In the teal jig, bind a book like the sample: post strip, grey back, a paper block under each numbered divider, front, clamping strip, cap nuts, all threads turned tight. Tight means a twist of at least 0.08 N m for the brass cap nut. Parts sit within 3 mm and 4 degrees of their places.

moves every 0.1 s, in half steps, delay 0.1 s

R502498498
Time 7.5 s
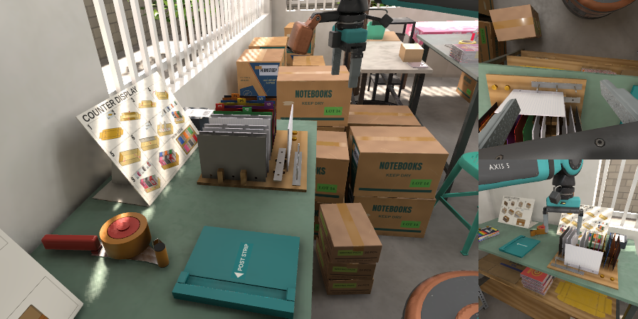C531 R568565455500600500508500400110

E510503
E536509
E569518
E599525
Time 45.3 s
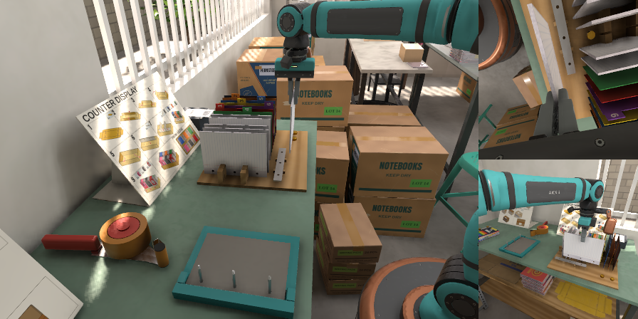C531 R539585478500600500402500522004

R489382470494490510500
R479412451489482517500
R471436435486476523500
R464458419482470527500
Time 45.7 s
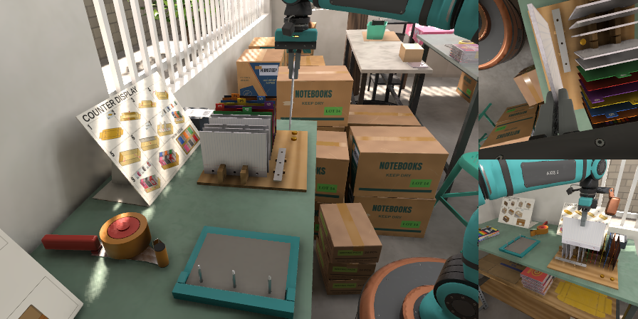C531 R537566474496600497402496518004

R460472410480468531500
R460480405479466534500
R459482401479464535500
R458482399479464536500
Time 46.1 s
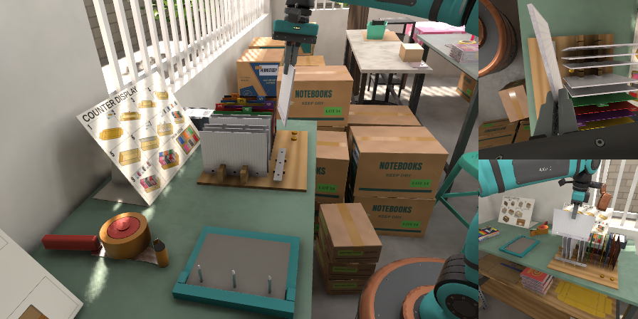C531 R531561462483597486402483502004

R457484399480464535500
R457482400478464536500
R460482400478464535500
R460484401478464536500
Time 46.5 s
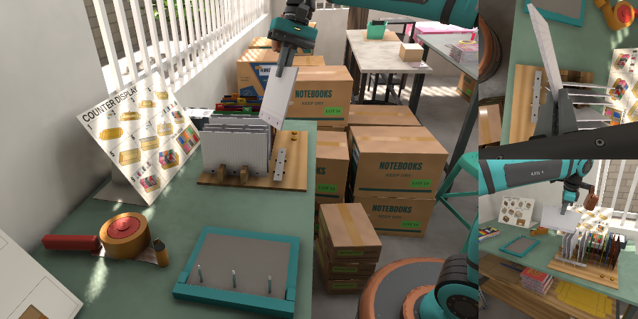C531 R524558447470591471407465487004

R460488400478464536500
R461500399478464535500
R461514398479464535500
R462532399477464534500
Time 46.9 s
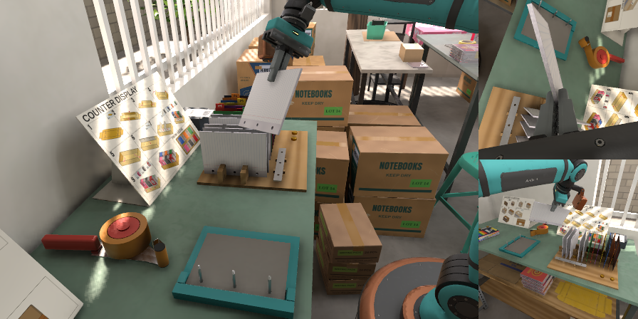C531 R517557430461579452421444473004

R464546400476466535500
R463558400476466535500
R464564401477466535500
R464566402478464536500
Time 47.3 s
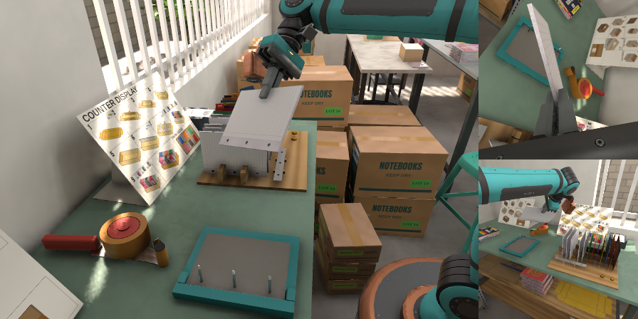C531 R512563416458566438436430468004

R465568402479464535500
R466568402479464535500
R468568402479464535500
R468568403478464535500
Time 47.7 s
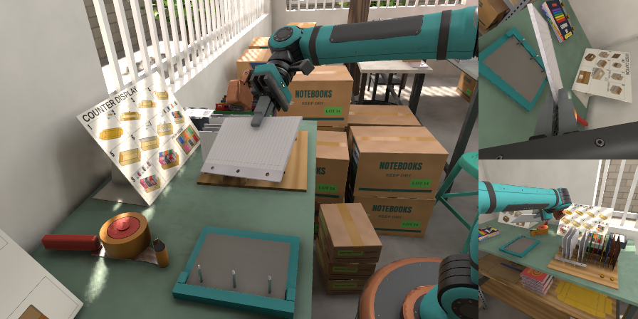C531 R506573401461551423457416466004

R469570404479466534500
R471574410478468531500
R474578417480470529500
R481588433484476522500
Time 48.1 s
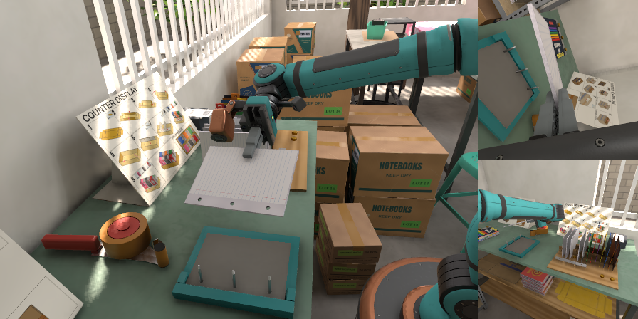C531 R500584387469536412479407470004

R487598451488482518500
R493604469
R499606484495494506500
R500596492
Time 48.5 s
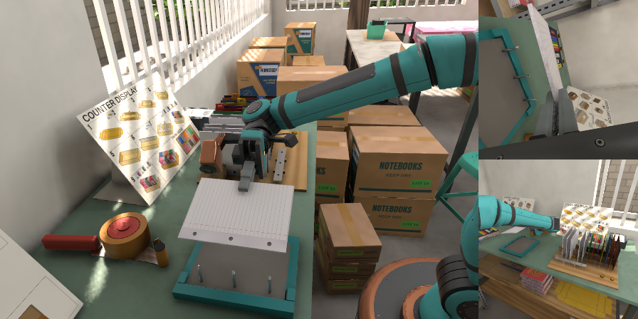C531 R497598378476526406493403475004

R501580498
R501552498
hold
hold
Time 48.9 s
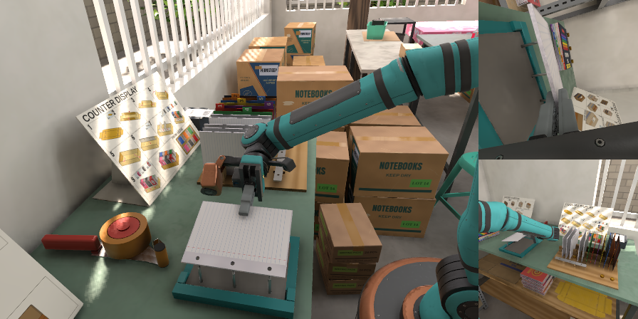C531 R497612377477525406494403476004

hold
hold
R500502500502500500500
R500504502
R500510502504498501500
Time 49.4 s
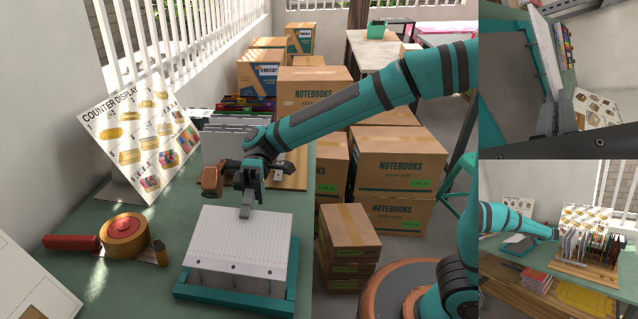C531 R497613377477525406494403476004

R500514502
R500522500
R500528500
R502532500
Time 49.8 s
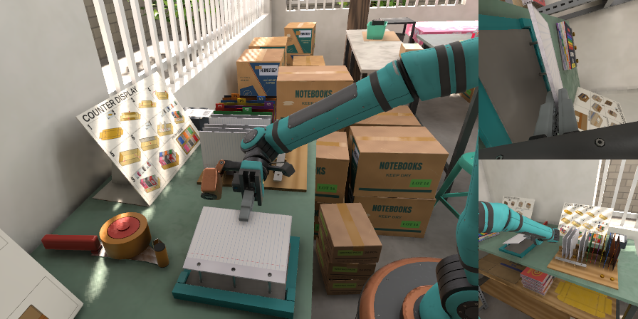C531 R497615378478527406494404474004

R502534500
R502532500
R501528498
hold
